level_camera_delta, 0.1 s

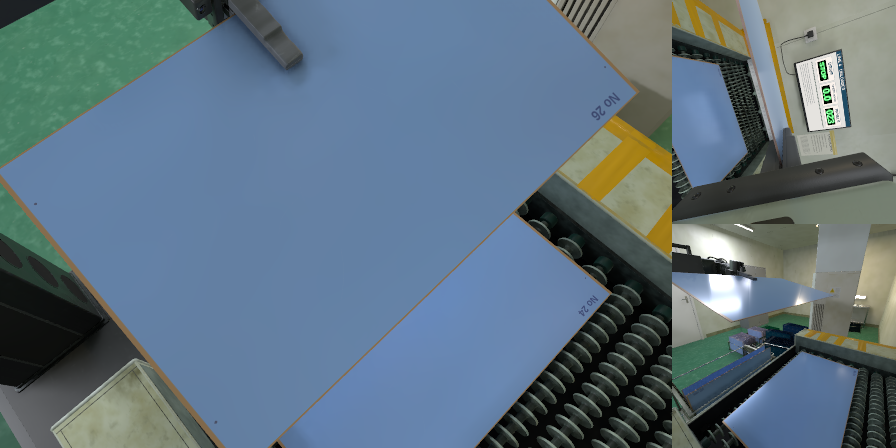R -63 414 383, 65 25 -72, 17 -97 -19, 2. Camera 1737, -2 91 40, 100 2 0

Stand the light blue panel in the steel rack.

R500496500498500498498
